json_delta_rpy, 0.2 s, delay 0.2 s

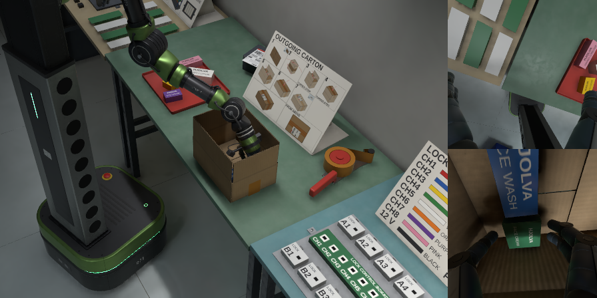R 227 -670 46, 20 -6 -98, 30 95 0, 81, tips 0 -50 145, 12 49 147, -12 49 147. L 442 243 198, 21 -13 -97, 1 -99 14, 126, tips 0 103 127, 12 -102 129, -12 -103 129. Base. Camera -947 -1543 1513, 55 47 -69, 66 -75 1

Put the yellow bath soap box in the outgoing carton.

{"right": {"position": {"x": -2.5, "y": 4.3, "z": 39.1}, "grip": 0.65}}
